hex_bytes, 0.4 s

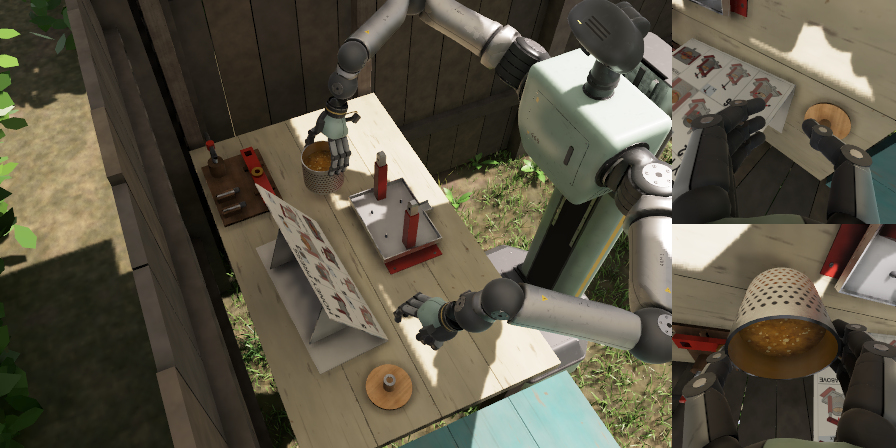R -80 1219 1121, -27 94 -23, 65 0 -76, 113, tips 0 -67 146, 23 60 147, 0 63 147, -23 60 147. L 132 1196 584, -40 86 31, 50 50 -71, 43, tips 0 31 145, 23 -30 147, 0 -30 147, -23 -30 147. Base. Camera 1366, -3 81 59, 100 4 0

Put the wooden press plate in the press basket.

56FC1167271A80759C394800800800800800800800800800800800800664A8F99E46761AC97A8D800800800800800800800800800800800800800800800
